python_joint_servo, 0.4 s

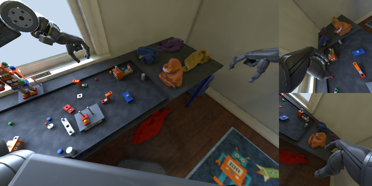R joints 113 80 -95 109 100 -67 0, 501 -316 282, 0 0 -100, 87 50 0, 69, tips 13 -1 105, 20 80 105, 6 80 105, -8 34 55, -18 33 50. L joints 124 77 -107 111 99 -66 4, 501 326 278, 0 0 -100, -87 50 0, 28, tips 13 -19 105, 20 -60 106, 5 -60 105, -8 -34 56, -18 -33 50. Torso joints 608. Base. Camera 148 31 551, 59 7 -80, 14 -99 1
right.servo_j([1.966, 1.403, -1.654, 1.901, 1.746, -1.171, -0.006])
right.gripper.move(0.069)
right.move_thumb(0.013, -0.001, 0.105)
right.move_index(0.020, 0.080, 0.105)
right.move_middle(0.006, 0.080, 0.105)
right.move_ring(-0.008, 0.034, 0.055)
right.move_little(-0.018, 0.033, 0.050)
left.servo_j([2.168, 1.349, -1.861, 1.944, 1.731, -1.145, 0.078])
left.gripper.move(0.028)
left.move_thumb(0.013, -0.019, 0.105)
left.move_index(0.020, -0.060, 0.106)
left.move_middle(0.005, -0.060, 0.105)
left.move_ring(-0.008, -0.034, 0.056)
left.move_little(-0.018, -0.033, 0.050)
torso.move(0.608)
base.move(0.000, 0.000, 0.000)

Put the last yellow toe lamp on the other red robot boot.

right.servo_j([1.972, 1.417, -1.650, 1.918, 1.745, -1.175, -0.001])
right.move_middle(0.005, 0.080, 0.105)
right.move_ring(-0.008, 0.034, 0.056)
right.move_little(-0.018, 0.032, 0.050)
left.servo_j([2.175, 1.363, -1.858, 1.963, 1.725, -1.149, 0.087])
left.move_thumb(0.013, -0.018, 0.104)
left.move_index(0.020, -0.059, 0.106)
left.move_middle(0.005, -0.059, 0.105)
left.move_ring(-0.008, -0.034, 0.055)
left.move_little(-0.018, -0.033, 0.049)
base.move(-0.001, 0.010, -0.040)
